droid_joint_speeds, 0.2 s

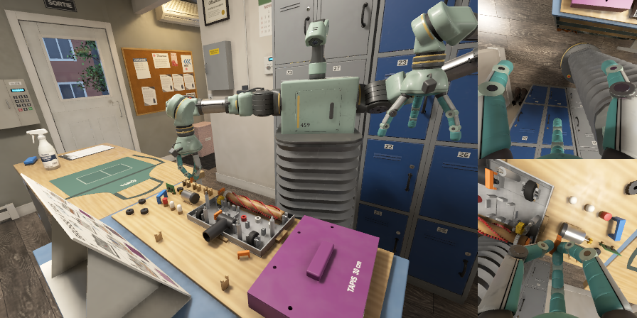R joints 88 86 -82 122 -124 115 -59, 342 -434 132, 0 3 -100, -54 -84 -2, 4, tips 0 -15 147, 6 4 146, -7 5 145. L joints 127 52 -97 127 -97 115 -41, 344 223 287, 0 0 -100, 21 -98 0, 142, tips 0 82 147, 71 -41 147, -71 -41 147. Torso joints 369. Base. Camera 1006 -72 445, -91 -25 -34, -24 97 -7

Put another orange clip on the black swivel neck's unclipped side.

[-0.05, -0.70, 0.07, -0.14, -0.03, 0.02, 0.46, 1.00, 0.000, 0.000, 0.000, 0.000, 0.000, 0.000, 0.000, 0.000, 0.000, 0.00, 0.00, 0.00, 0.00, 0.00, 0.00, 0.01, 0.00, 0.000, 0.000, 0.000, 0.000, 0.000, 0.000, 0.000, 0.000, 0.000, 0.001, 0.000, 0.000, 0.00]
